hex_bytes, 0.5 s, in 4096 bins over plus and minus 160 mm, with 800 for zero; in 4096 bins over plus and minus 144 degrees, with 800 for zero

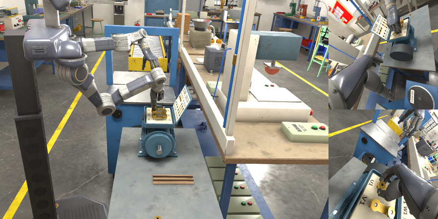R -26 637 1420, 0 100 0, -3 0 100, 22, tips 15 28 124, 24 65 125, 6 64 125, -10 40 66, -21 39 60. L -74 540 1748, 0 100 0, -67 0 74, 96, tips 15 12 123, 21 -106 124, 4 -106 125, -13 -107 122, -28 -104 102. Base. Camera 1631, 2 42 91, 100 -5 0

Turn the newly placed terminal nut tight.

80480280C7FF8019BAF858118B27BA7F27847D47FD79F7D28017FF7D48088017D98047FE7FD800800800000800800800800800800800800800800800800800800800800800800
